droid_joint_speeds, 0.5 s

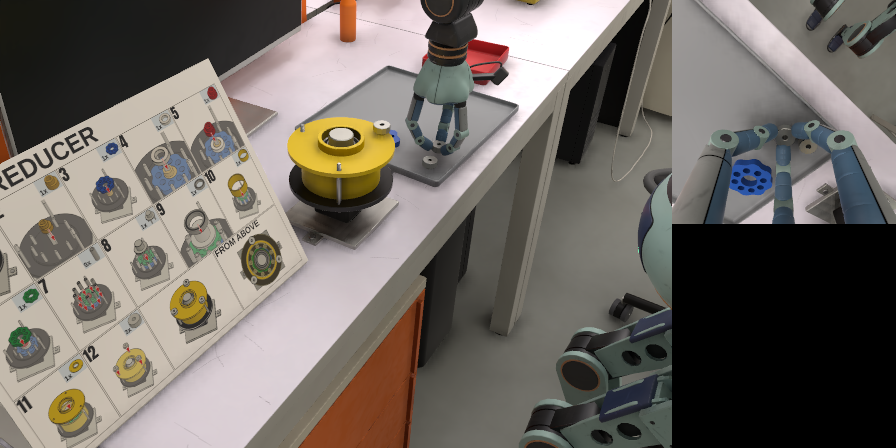R joints 5 34 118 3 19 -107, 401 -39 31, 0 0 -100, -16 99 0, 18, tips 0 -17 145, 16 9 146, -14 7 145. Torso joints 253. Base. Camera -3 918 657, 42 -67 -61, -85 -53 0

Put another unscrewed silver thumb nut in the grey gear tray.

[0.00, 0.05, -0.02, 0.02, -0.03, -0.02, 0.97, 0.000, -0.018, 0.007, 0.030, 0.017, 0.017, -0.028, 0.009, 0.014, 0.000, 0.000, 0.000, 0.000]
